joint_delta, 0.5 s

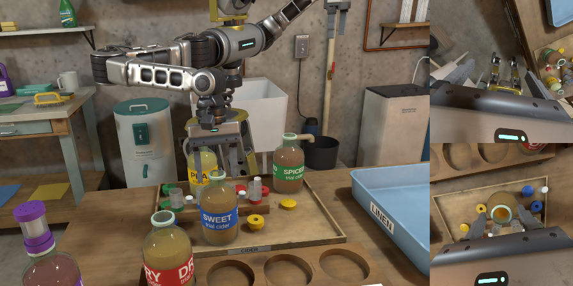R joints 86 102 -92 113 -101 79 59, 323 -514 175, 14 -15 -98, -72 -69 0, 67. L joints 136 33 -104 97 -51 98 -118, 383 128 427, 0 0 -100, 0 -100 0, 110. Torso joints 468. Base. Camera 717 -1050 529, -55 74 -38, 82 57 -5

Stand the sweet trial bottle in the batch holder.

R495499495495502490498500 B500500500
